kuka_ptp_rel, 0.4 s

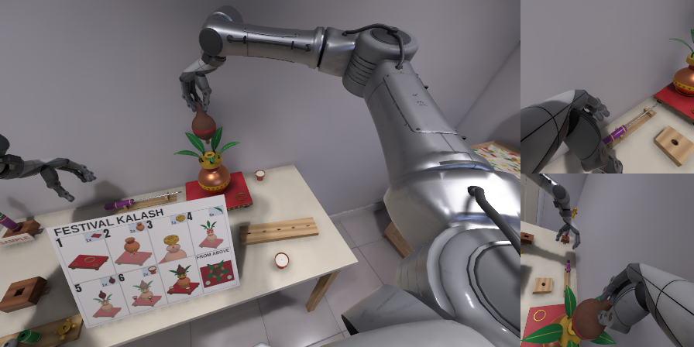R joints 95 55 -75 88 97 -57 12, 758 -131 1131, 0 0 -100, 73 68 0, 15, tips 16 36 134, 25 67 135, 7 67 135, -12 63 131. L joints 76 54 -77 61 117 -50 -2, 800 293 925, -21 -33 -92, -92 38 8, 79, tips 11 -3 134, 25 -98 136, 6 -99 135, -12 -99 131. Torso joints 693. Base. Head -26 42. Camera 133 -36 1398, 66 -33 -67, -44 -90 0

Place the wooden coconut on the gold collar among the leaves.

R: PTP_REL {A1 -0.64, A2 0.64, A3 -8.37, A4 9.26, A5 -21.95, A6 1.94, A7 36.26}
R: GRIP(0.6)
L: PTP_REL {A1 -0.04, A2 -0.10, A3 0.04, A4 -0.18, A5 0.02, A6 -0.05, A7 -0.11}
L: GRIP(79.1)
